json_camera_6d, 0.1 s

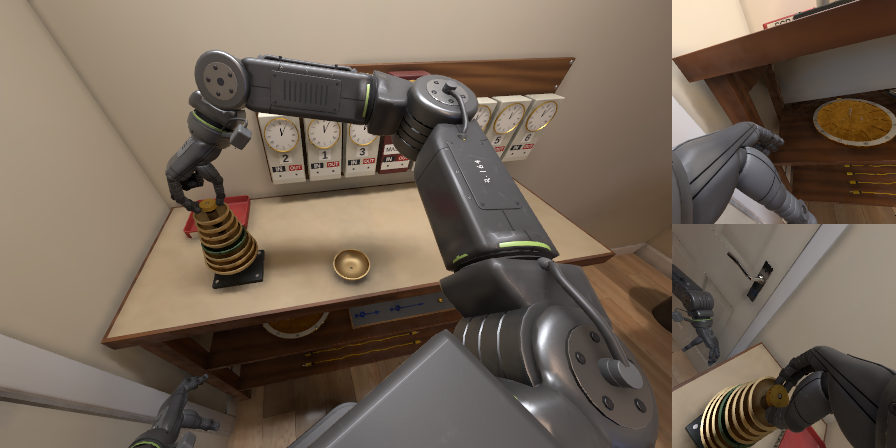R -233 -37 401, 0 71 70, -92 28 -29, 24, tips 13 18 105, 19 55 105, 6 55 105, -9 34 56, -18 33 50. L -273 379 479, 35 47 81, 60 55 -58, 81, tips 13 10 103, 18 -89 104, 3 -89 105, -11 -90 102, -24 -88 86. Base. Head -33 44. Camera 1312, 0 -72 -70
{"right": {"position": [-0.233, -0.037, 0.401], "rotation": [0.400, 0.643, -0.653, -0.917, 0.278, -0.287], "gripper": 0.024, "thumb": [0.013, 0.018, 0.105], "index": [0.019, 0.055, 0.105], "middle": [0.006, 0.055, 0.105], "ring": [-0.009, 0.034, 0.056], "little": [-0.018, 0.033, 0.050]}, "left": {"position": [-0.273, 0.379, 0.479], "rotation": [0.722, -0.686, 0.090, 0.597, 0.551, -0.584], "gripper": 0.081, "thumb": [0.013, 0.010, 0.103], "index": [0.018, -0.089, 0.104], "middle": [0.003, -0.089, 0.105], "ring": [-0.011, -0.090, 0.102], "little": [-0.024, -0.088, 0.086]}, "base": [0.000, 0.000, 0.000], "head": [-0.585, 0.773]}

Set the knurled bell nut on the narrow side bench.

{"right": {"position": [-0.232, -0.037, 0.401], "rotation": [0.400, 0.643, -0.653, -0.917, 0.278, -0.288], "gripper": 0.006, "thumb": [0.014, 0.035, 0.100], "index": [0.019, 0.047, 0.103], "middle": [0.005, 0.047, 0.102], "ring": [-0.009, 0.034, 0.054], "little": [-0.017, 0.033, 0.049]}, "left": {"position": [-0.273, 0.379, 0.479], "rotation": [0.722, -0.686, 0.091, 0.597, 0.551, -0.584], "gripper": 0.081, "thumb": [0.013, 0.010, 0.103], "index": [0.018, -0.089, 0.104], "middle": [0.003, -0.089, 0.105], "ring": [-0.011, -0.090, 0.102], "little": [-0.024, -0.088, 0.086]}, "base": [0.000, 0.000, 0.000], "head": [-0.584, 0.772]}
